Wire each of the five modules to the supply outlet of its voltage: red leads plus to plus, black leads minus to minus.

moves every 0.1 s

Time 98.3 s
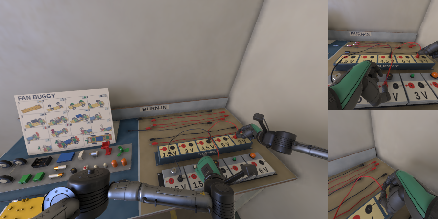C536 R593621358454578544569500573000t518539605i520551606m507545565r490542559l478541552e628549247 L553625313556578528544501410014t518473606i517433608m506457574r490460566l479461559e453593280 E500531

R502499500t499487501i497518501m499499508l501498507
R502498499t499487502i497516502m499500506r500498504
R502497498t499495501i499505501m500500503
R502497497m500500502r500500502
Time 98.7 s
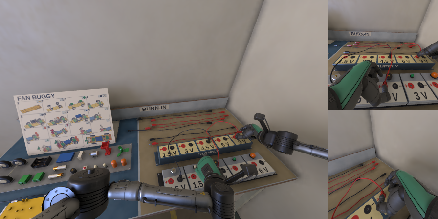C536 R594621357454578543569500572016t517526606i517570608m506544573r490540564l479539559e628549246 L553625313556578528544501410014t518473606i517433608m506457574r490460566l479461559e453593280 E500531

R503498497t500501500i500498500r500501501
R503499498r500501501
hold
R500499499
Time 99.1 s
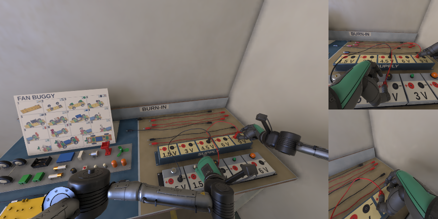C536 R595621356454578543569500573014t517526607i517568608m506543574r491540566l479539559e628549245 L553625313556578528544501410014t518473606i517433608m506457574r490460566l479461559e453593280 E500531

hold
hold
R500500500
hold
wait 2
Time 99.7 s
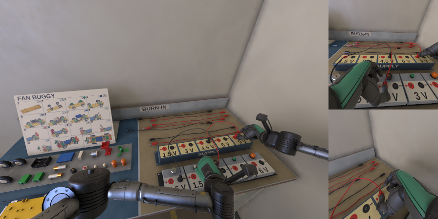C536 R595620356454578543569500573014t517526607i517568608m506543574r491540566l479539559e628548245 L553625313556578528544501410014t518473606i517433608m506457574r490460566l479461559e453593280 E500531

Re500505496
R500499500
Re500508495
hold
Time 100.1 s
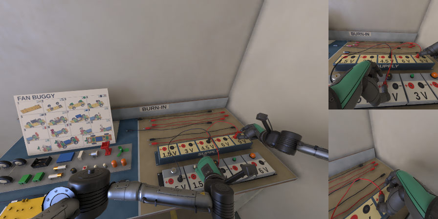C536 R595620356454578543569500572014t517526607i517568608m506543574r491540566l479539559e628550244 L553625313556578528544501410014t518473606i517433608m506457574r490460566l479461559e453593280 E500531

Re500508495
hold
R500501500e499509498
Re499509497
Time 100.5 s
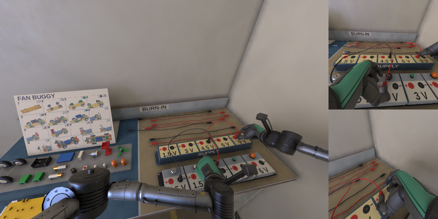C536 R595620356454577543569500572014t517526607i517568608m506543574r491540566l479539559e628553242 L553625313556578528544501410014t518473606i517433608m506457574r490460566l479461559e453593280 E500531

Re499510496
R499498500e499509496
Re499511496
R499499501500499499500e498513496
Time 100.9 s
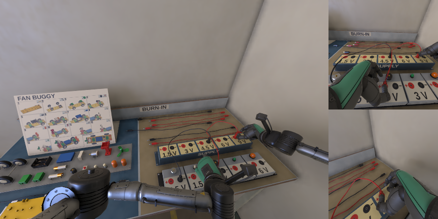C536 R595620356454578543569501572014t517526607i517568608m506543574r491540566l479539559e628557241 L553625313556578528544501410014t518473606i517433608m506457574r490460566l479461559e453593280 E500531

Re498514495
Re497516494
R499500500e495521493
Re493524492
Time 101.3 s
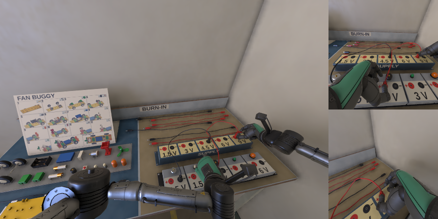C536 R595620356454578543569500573014t517526607i517568608m506543574r491540566l479539559e627564238 L553625313556578528544501410014t518473606i517433608m506457574r490460566l479461559e453593280 E500531

Re491528491
Re488532491
Re485535491
Re481537492
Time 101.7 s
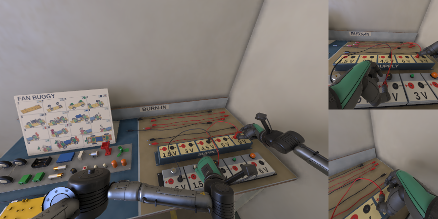C536 R595621356454578543569500573014t517526607i517568608m506543574r491540566l479539559e622576235 L553625313556578528544501410014t518473606i517433608m506457574r490460566l479461559e453593280 E500531

Re479536494
R500499500
Re493510499
hold
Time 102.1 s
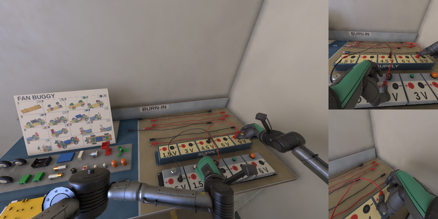C536 R595621356454578543569500573014t517526607i517568608m506543574r491540566l479539559e616586233 L553625313556578528544501410014t518473606i517433608m506457574r490460566l479461559e453593280 E500531

hold
hold
R502494498t500495500i500504500 L496494498t499505501i499496500
R505488495t498489501i499510500 L492488497t498510501i499490500e494496505
R507483494500499498500t497485508i498514508 L488483497499500502500t497514507i498486507
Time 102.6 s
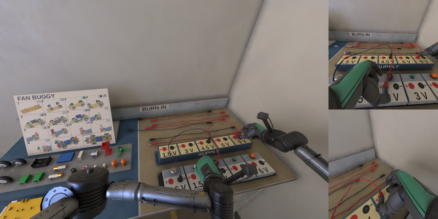C536 R596618355454578543569500573022t517521607i517573608m506543574r491540566l479539559e617585232 L552622312556578528544501410021t517478607i517428608m506457574r490460566l479461559e451593280 E500531

R507481494499498496500t498485514i498516516 L486481499499500504500t498515513i498484515
R507477497499496493500t499485515i499515515 L481476504499501507500t499515515i499483515
R505476502498493490500t502483509i500516507 L475475510498501510500t501517510i500484508
R501479513497491487500t502485503i501512501 L469476522497501513500t503516504i501487501e485480515
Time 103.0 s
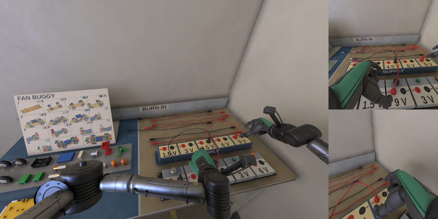C536 R599610354459582540564495576055t515500624i515596625m506543574r491540566l479539559e621578233 L544614314550583526543503410054t515499623i515404625m506457574r490460566l479461559e447589284 E500531

R497483523497491485500t501489499i501510498 L466479532496502515500t501512500i501490499
R494486529497491484500t499493499 L465481540497502516500t499507499
R492489530497491484500 L465483541497502516500
R492489528497491485500i500501500 L467483539497501515500
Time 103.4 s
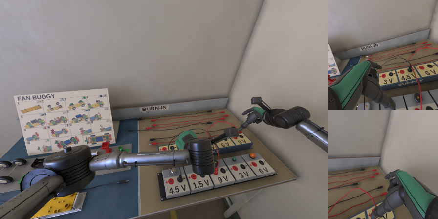C536 R597605364474591531552486585072t515488623i515605623m506543574r491540566l479539559e620576246 L529606327531593521539507408071t515511623i515394624m506457574r490460566l479461559e440580289 E500531

R492489525497491485500 L470484535497501514500e489477512
R493490522497492486500 L474487530497502513500
R494492519498493487500 L478489525498502513500
R496493514498493488500 L484491519498501512500
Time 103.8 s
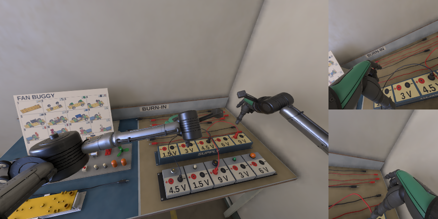C536 R595601373489596525538481591072t515488623i515606624m506543574r491540566l479539559e615577258 L517601340514598516535510407071t515512623i515394624m506457574r490460566l479461559e437572293 E500531

R497495510498493490500 L489493514498501511500
R499497505499496494500 L494496507
hold
hold
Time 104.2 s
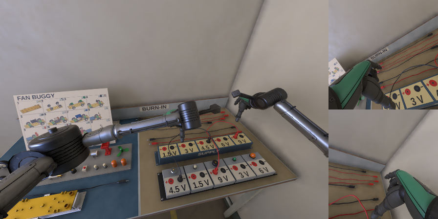C536 R594599376497597523530479593072t515488623i515606624m506543574r491540566l479539559e613576262 L514599343504599514533511406071t515512623i515394624m506457574r490460566l479461559e437569294 E500531

hold
L500500500 B500499500
B500492501
B501480503
L502500500500500501500 B502470504
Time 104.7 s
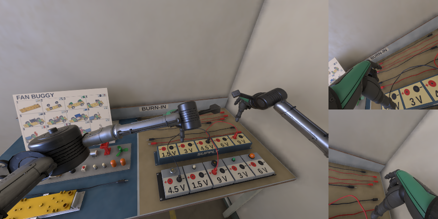C536 R595599376497597523530478593072t515488623i515606624m506543574r491540566l479539559e615576262 L514599343505599514534511406071t515512623i515394624m506457574r490460566l479461559e439569294 E500531

B502469504
L505500500 B502479502
hold
hold
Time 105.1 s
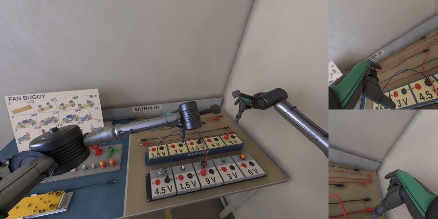C536 R593600376496597523530479593072t515488623i515606624m506543574r491540566l479539559e610576261 L513599343503599514533512406071t515512623i515394624m506457574r490460566l479461559e435569294 E500531

hold
hold
hold
hold
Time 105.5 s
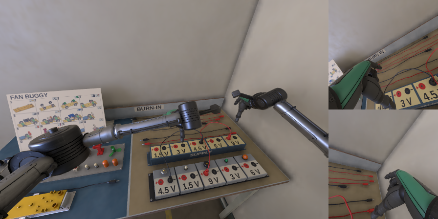C536 R594599376497597523530479593072t515488623i515606624m506543574r491540566l479539559e614576262 L514599343504599514533512406071t515512623i515394624m506457574r490460566l479461559e439569295 E500531

hold
hold
hold
hold
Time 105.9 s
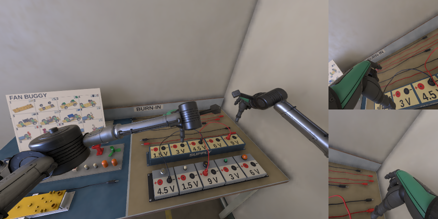C536 R594599376497597523530479593072t515488623i515606624m506543574r491540566l479539559e613576261 L514599343504599514533512406071t515512623i515394624m506457574r490460566l479461559e438569294 E500531

R500503503499497496500 L496502504499501504500
R500505506498495491500 L490505509498501509500
R498507510498493489500 L482508515498501511500
R498508512498493489500 L477509519498501511500
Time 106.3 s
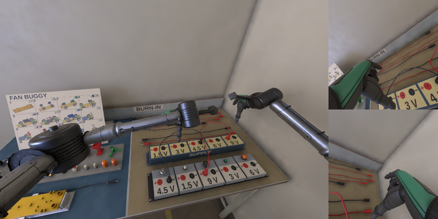C536 R594601378505598521522478595072t515488623i515606624m506543574r491540566l479539559e611576264 L510601346494599511531513406071t515512623i515394624m506457574r490460566l479461559e438567295 E500531

R497510515498493488500 L471510524498501511500
R498511518497492486500 L467511528497502513500
R497512521497491486500 L463512531497502514500
R497513522498491486500 L460513534497502514500e492491501
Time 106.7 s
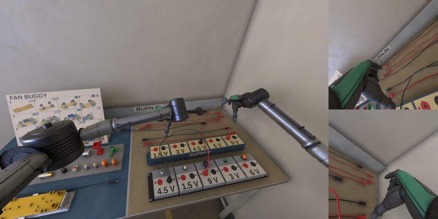C536 R594605385520596519507479597072t515488623i515606624m506543574r491540566l479539559e606576271 L496605357477597507527514405071t515512623i515394624m506457574r490460566l479461559e435565295 E500531

R496518521498491485500 L459518534497502514500e494493501
R496522520498491485500 L462522532497502514500e499497501
R497527517497492486500 L468528526498502514500e505503500
R499529514498492487500 L476529521498502512500e509506500
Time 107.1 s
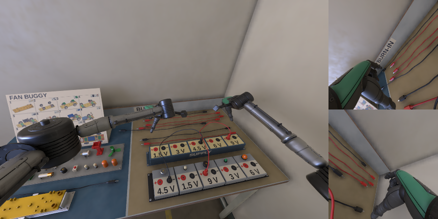C536 R593614394537591519491483598072t515488623i515606624m506543574r491540566l479539559e599577278 L480614369459591504521514403071t515512623i515394624m506457574r490460566l479461559e434564296 E500531

R499528509498493489500 L485529513499501510500e512508499
R499527504499495492500 L491527507499501508500
R499521502500497495500 L496522503
R500518500500499498500 L498518501
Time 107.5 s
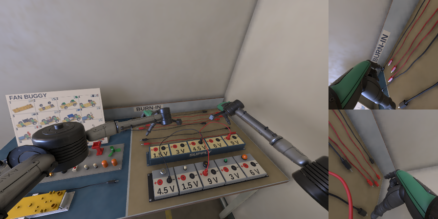C536 R593625396547586521482486597072t515488623i515606624m506543574r491540566l479539559e594579280 L474625373449586502519513403071t515512623i515394624m506457574r490460566l479461559e439567295 E500531

R499511500 L500511500501500500500
R500505500 L500505500
hold
hold
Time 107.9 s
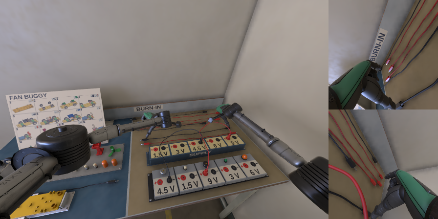C536 R592628397547586521481486597072t515488623i515606624m506543574r491540566l479539559e593580280 L474628374449586502519514403071t515512623i515394624m506457574r490460566l479461559e440568295 E500531

hold
R499502493 L501505495
R498505488 L502511490
R498510490 L501515491
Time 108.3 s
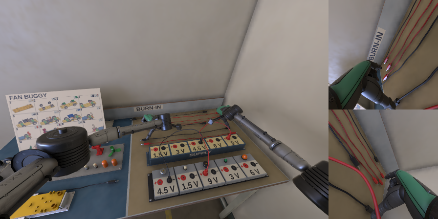C536 R592629394547586521482486597072t515488623i515606624m506543574r491540566l479539559e595581278 L475631371449586503519514403071t515512623i515394624m506457574r490460566l479461559e439570294 E500531

R499512496 L501514496
R499510501 L500511500
R499507503 L500507503
R499503507 L499502506
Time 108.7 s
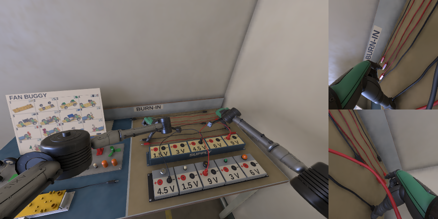C536 R592633394547586521482486597072t515488623i515606624m506543574r491540566l479539559e594582278 L475635371449586502519514403072t515512623i515394624m506457574r490460566l479461559e441572293 E500531

R499501511 L499500508
R498499515 L498499511
R497499516 L498500512
R496499516 L497499513
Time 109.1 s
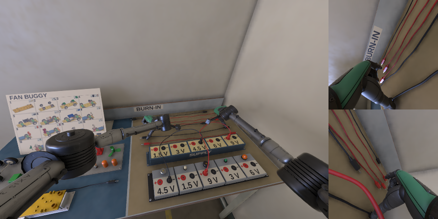C536 R591633400547586521482487597073t515487622i515606624m506543574r491540566l479539559e588580283 L474635376449586502519514403072t515513623i515394624m506457574r490460566l479461559e444571294 E500531

R497499514 L498498511
R499493508t501501501 L499492506
R501485499t500501501 L501485498
R503477488 L502478488e483489503
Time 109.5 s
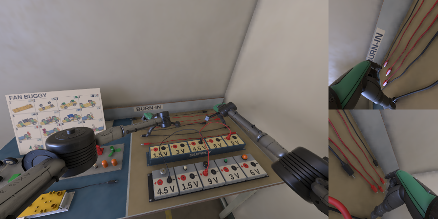C536 R590629402547586521481486597071t515489623i515606624m506543574r491540566l479539559e585578285 L474631377449586503519514403072t515512623i515394624m506457574r490460566l479461559e444570294 E500531

R503475481 L503476480
R502482484t500499500 L502482484
R501492492 L501492492
hold
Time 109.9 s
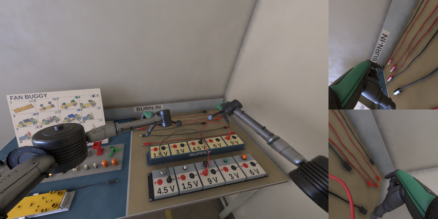C536 R591623397547586521481486597072t515487623i515606624m506543574r491540566l479539559e593579281 L474625373449586503518514403072t515512623i515394624m506457574r490460566l479461559e438567295 E500531

hold
hold
hold
hold
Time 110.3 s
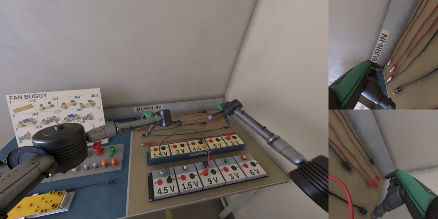C536 R591623397547586521481486597072t515488623i515606624m506543574r491540566l479539559e593579281 L474625373449586503519514403072t515512623i515394624m506457574r490460566l479461559e438567295 E500531

hold
hold
R500494499499500500500t500507502i500495502 L500494500499500500500t500490502i499505502
R501488498498501501500t500513502i500489502 L499487499497500499500t500485502i499511502
